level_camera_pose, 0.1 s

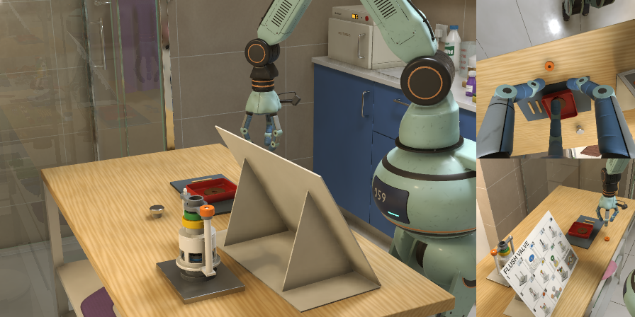R 57 558 1874, 0 100 -1, -34 -1 -94, 40, tips 0 -28 147, 25 14 147, -24 14 147. Base. Camera 695, -1 30 95, 100 2 0
R514639719500600499466499406040t500500500i500500500m500500500 B500500500

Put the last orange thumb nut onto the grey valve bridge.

R515653723500600500483500401041t500499500i501500500
